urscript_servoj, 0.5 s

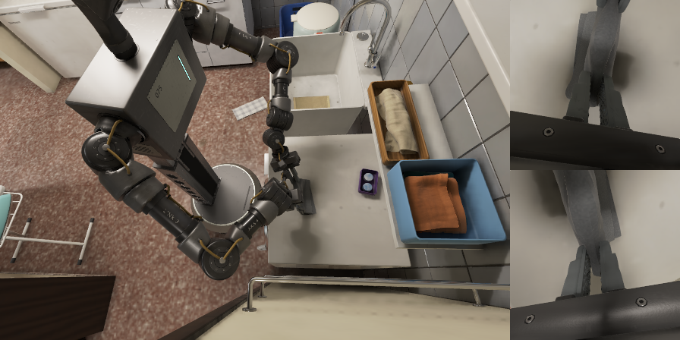R joints 59 31 -86 98 -57 -45 33, 544 -158 88, 41 13 -90, 86 25 43, 12. L joints 61 13 -104 94 -20 -46 -125, 516 -59 91, 50 -45 -74, -87 -26 -43, 12. Torso joints 924. Base. Camera 546 -422 1042, -20 36 -91, 97 23 -12
servoj([1.0291, 0.5411, -1.4985, 1.7117, -0.9867, -0.7767, 0.5720]) # right
rq_move(227) # right
servoj([1.0611, 0.2268, -1.8143, 1.6374, -0.3550, -0.8046, -2.1815]) # left
rq_move(227) # left
set_torso([0.924])
set_base([0.000, 0.000, 0.0000])

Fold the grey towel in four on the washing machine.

servoj([0.9401, 0.5942, -1.5540, 1.7625, -0.7566, -0.8693, 0.4277]) # right
rq_move(233) # right
servoj([1.0116, 0.1950, -1.9398, 1.6256, -0.1277, -0.8860, -2.3092]) # left
rq_move(232) # left
